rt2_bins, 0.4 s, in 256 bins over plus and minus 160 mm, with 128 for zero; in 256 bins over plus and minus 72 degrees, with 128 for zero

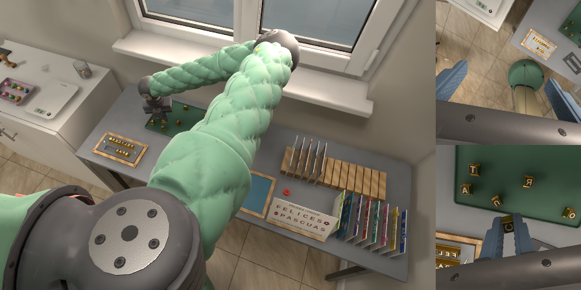R 724 -12 872, 10 1 -99, 11 -99 1, 15. L 678 427 1415, 0 0 -100, 0 -100 0, 110. Base. Camera 46 -337 1783, 51 7 -85, 7 -100 -4

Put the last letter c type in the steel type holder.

0 87 205 128 128 129 183 255 128 128 128 128 128 128 0 128 128 128
